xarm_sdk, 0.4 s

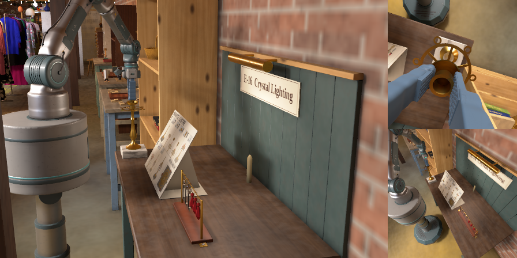R 486 319 294, -1 0 -100, 23 97 0, 29. Base. Camera -264 -1781 681, 45 86 -24, 89 -46 0
arm.set_servo_cartesian([485.7, 318.9, 293.9, -179.9, -0.7, 166.5])
arm.set_gripper_position(269)
base.move(0.0, 0.0, 0.0)

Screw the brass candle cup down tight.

arm.set_servo_cartesian([495.7, 310.0, 293.3, -179.9, -0.1, 114.3])
arm.set_gripper_position(242)
